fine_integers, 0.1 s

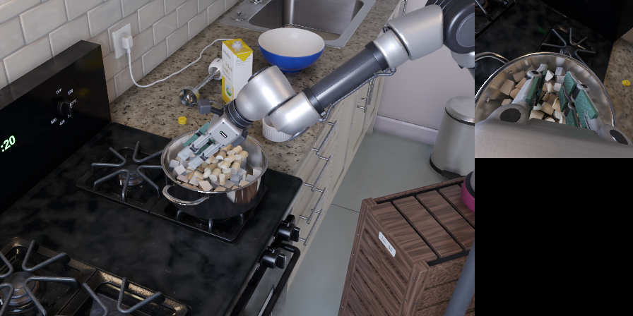R 462 677 135, 34 57 -75, 85 -52 -1, 32. Camera -499 938 879, 74 -28 -61, -34 -94 2
46174,67674,13505,-23126,-12884,-8749,3216

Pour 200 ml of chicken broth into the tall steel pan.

46091,67543,16912,-23070,-12826,-8803,7219
